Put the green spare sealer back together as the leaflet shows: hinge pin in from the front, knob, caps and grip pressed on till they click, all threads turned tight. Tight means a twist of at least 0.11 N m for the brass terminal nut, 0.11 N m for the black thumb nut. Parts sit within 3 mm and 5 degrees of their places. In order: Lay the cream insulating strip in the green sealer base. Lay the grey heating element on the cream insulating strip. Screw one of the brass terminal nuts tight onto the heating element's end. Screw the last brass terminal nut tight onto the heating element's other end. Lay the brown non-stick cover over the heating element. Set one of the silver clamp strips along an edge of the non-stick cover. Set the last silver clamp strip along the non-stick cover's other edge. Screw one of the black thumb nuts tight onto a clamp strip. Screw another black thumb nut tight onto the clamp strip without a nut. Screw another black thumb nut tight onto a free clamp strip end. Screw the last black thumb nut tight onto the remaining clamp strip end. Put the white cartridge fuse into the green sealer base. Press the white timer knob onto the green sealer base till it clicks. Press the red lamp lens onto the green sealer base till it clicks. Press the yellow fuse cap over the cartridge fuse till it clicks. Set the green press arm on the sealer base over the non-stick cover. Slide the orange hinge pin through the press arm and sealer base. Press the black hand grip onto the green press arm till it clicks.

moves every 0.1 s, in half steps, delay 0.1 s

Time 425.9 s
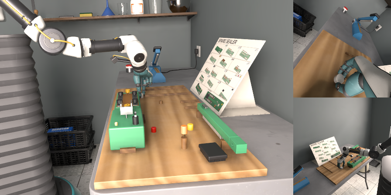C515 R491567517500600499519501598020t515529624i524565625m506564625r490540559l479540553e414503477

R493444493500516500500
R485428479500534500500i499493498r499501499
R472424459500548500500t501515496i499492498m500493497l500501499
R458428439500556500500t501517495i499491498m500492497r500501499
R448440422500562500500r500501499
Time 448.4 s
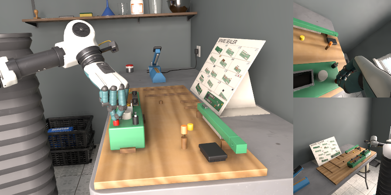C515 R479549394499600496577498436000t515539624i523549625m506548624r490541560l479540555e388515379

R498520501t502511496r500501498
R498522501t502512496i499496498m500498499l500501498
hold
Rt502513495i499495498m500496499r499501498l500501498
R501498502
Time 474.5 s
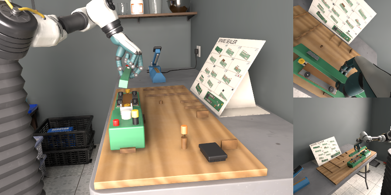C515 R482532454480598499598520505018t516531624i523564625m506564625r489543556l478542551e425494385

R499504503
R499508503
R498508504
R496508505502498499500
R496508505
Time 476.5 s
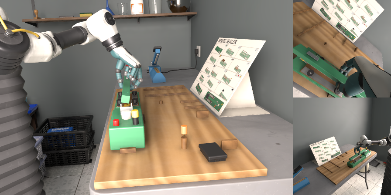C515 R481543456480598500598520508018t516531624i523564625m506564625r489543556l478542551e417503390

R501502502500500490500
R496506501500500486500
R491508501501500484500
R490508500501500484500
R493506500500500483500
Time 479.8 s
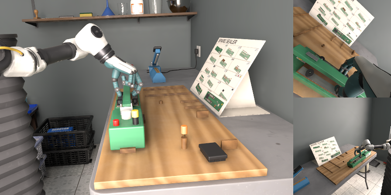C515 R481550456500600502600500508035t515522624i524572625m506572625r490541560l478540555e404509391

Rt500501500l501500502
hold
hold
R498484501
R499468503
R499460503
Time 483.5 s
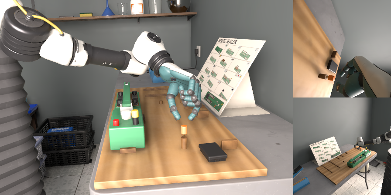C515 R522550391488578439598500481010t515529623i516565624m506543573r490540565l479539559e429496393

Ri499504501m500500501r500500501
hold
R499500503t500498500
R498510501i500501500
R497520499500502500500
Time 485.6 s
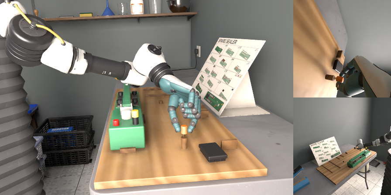C515 R521558391488578439598500480005t515531624i515560626m506543574r490540566l478539560e429500399

Rt502512496i502488495m500500497r500500497l501500497
Rt502517494i503484493
Rm500500497r500500497
Rt501518494i502483494m500500497r500500497l501501497
Rt501517494m500500497
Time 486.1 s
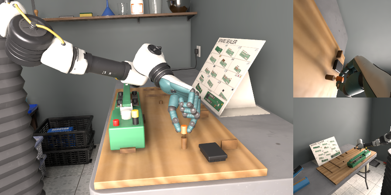C515 R521558391488578439598500480003t515533624i517558625m506544571r490540563l479539557e429500399

Rm500500497r500500497
Ri503483493m500500497r500501497l500500498
hold
Rt502516495i503482493m500500497r500501497l500500498
R497494499
Rm500500497r500501498l500501498
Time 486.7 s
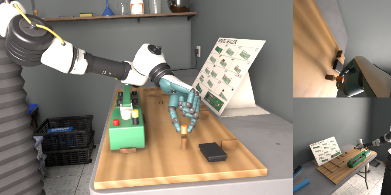C515 R521558391488578439598500480003t515533624i516558625m506544566r490541558l479540553e429500399

hold
hold
R498478501t502517494m500501499r499501499l500501499
R498462501
R498452501
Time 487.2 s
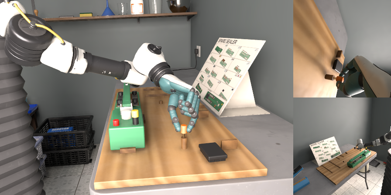C515 R521556391488578439598500480003t515533624i516558625m506544563r490542556l478541551e429499398

R497454502
R498458501
R498466501
R497470502
R495474503501502497500
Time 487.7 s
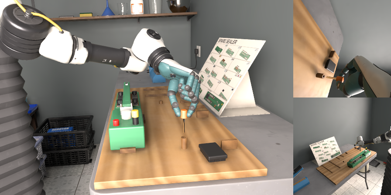C515 R521546391488578439598500480003t515533624i516558626m507545563r490542556l478542551e430494392

R488482508503508491500
R482490513502514482500
R473486517502518472500
R466478521503522462500
R461468525504522456500
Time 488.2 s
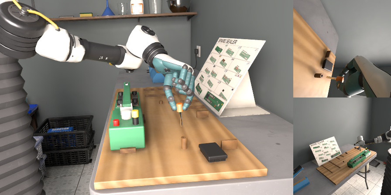C515 R518543393493581441595488472003t515533624i516558626m507545563r490542556l478542551e428494388

R457462525505520455500
R455458526507518454500
R453458527510516454500
R449460528511512453500
R447462529514510454500
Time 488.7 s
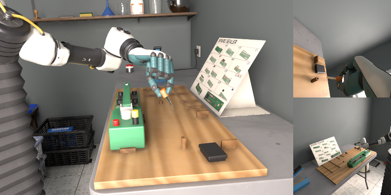C515 R508534399517583446578456455003t515533624i516558626m507545563r490542556l478542551e421495383

R444466529518510456500
R443470527521508456500
R444478524522508458500
R443484523525508458500
R443492520528508459500
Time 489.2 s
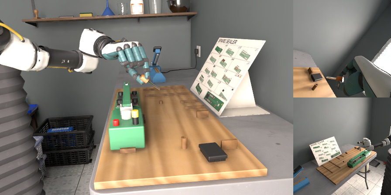C515 R497527405542579456555439443003t515533624i516558626m507545563r490542556l478542551e411498379

R442502518529508461500
R441514517531510461500
R441526517533512463500
R438544519532512466500
R430560522533512467500
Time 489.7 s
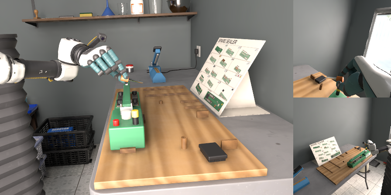C515 R482528411568568473526444421003t515533624i516558626m507545563r490542556l478542551e394506381

R425574525532514473500
R426580530531512478500
R440572529523508487500
R460554523515504494500
R480530514
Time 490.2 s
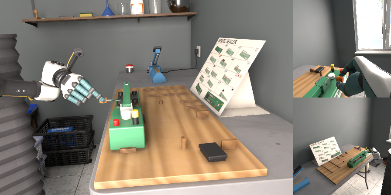C515 R464545417579558482506463407003t515533624i516558626m507545563r490542556l478542551e371514394

hold
hold
hold
hold
hold
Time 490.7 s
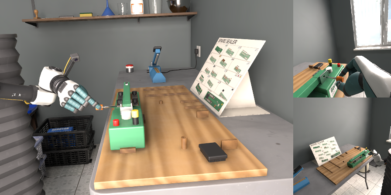C515 R462550418579559483506466406003t515533624i516558626m507545563r490542556l478542551e368515396

hold
R502498503
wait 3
R499498503500502500500
R502498503501504497500
R508498504501506497500
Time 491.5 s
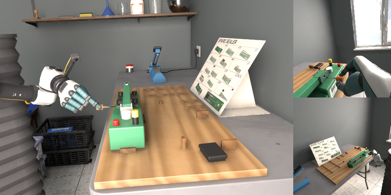C515 R462550418579559483505466406003t515533624i516558626m507545563r490542556l478542551e368515397

R511498505
R512498504499502498500
R512498504
R512498504
R511498502
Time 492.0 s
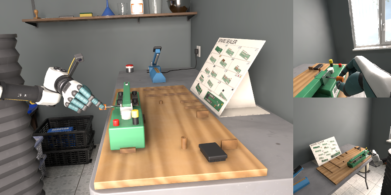C515 R465550419580557481502466406003t515533624i516558626m507545563r490542556l478542551e371516398

R511498502
R511498502
R512496504
R511496502
R511498502
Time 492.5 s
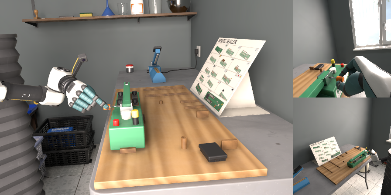C515 R468550419580557481502466406003t515533624i516558626m507545563r490542556l478542551e374516399

R509498503
R511498505
R511498502
R511498502
R512496504
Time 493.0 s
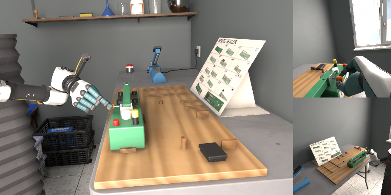C515 R471550419580557481502466406003t515533624i516558626m507545563r490542556l478542551e377517399

R512496504
R511496502
R511498502
R511498502
R511498502
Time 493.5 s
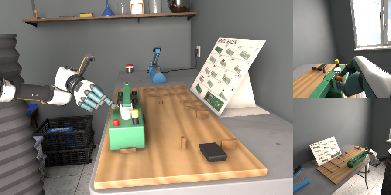C515 R473550419580557481502466406003t515533624i516558626m507545563r490542556l478542551e379517399

hold
hold
hold
Rt501508498i502491497
R499496503t499500500i500499500
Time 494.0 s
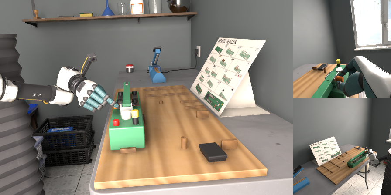C515 R475550419580557481502466406003t515533624i516558626m507545563r490542556l478542551e381517399

Rt500498500i500502500
Rt500496500i499504500
Rt501492500i499510500m500500502r500499502l500499501
Rt500492500i499509499m500500504r500498506l501498505
Rt501496500i500506499m500499504r500500505l500499504
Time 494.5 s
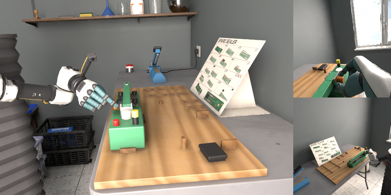C515 R475550419580557481502466406013t515527624i515565626m507545564r490542557l478541551e381517399

Ri500501500m500499507r500499503l501498504
R497496502t500501500m500500504r500500502l501499504
R493494505m500501504r500500502l501499504
R485488506m500500502r500500502
R476480507m500500502r500500502l500500502
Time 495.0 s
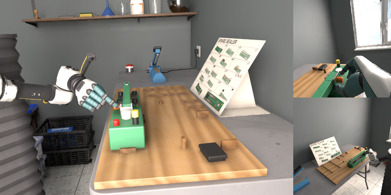C515 R474549419580557481502466406017t515525624i515569626m507544571r490541563l479539558e380517399

R476480507m500500502r500500502
R486488505r500500502
Rm499500502
R499498503
Rr500499501
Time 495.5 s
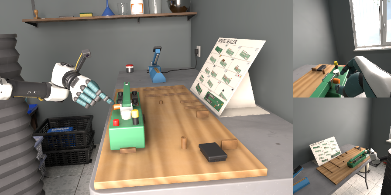C515 R471546420580557481502466406016t515525624i515569626m506544574r490541565l478539559e377517399

hold
Rt500497501i500505501m500500504
Rt500485502i501517502m499504521
Rt500473501i504528500m499526543
Rt500469499i507527499m499551546
Rt500476497i505519497m501553530
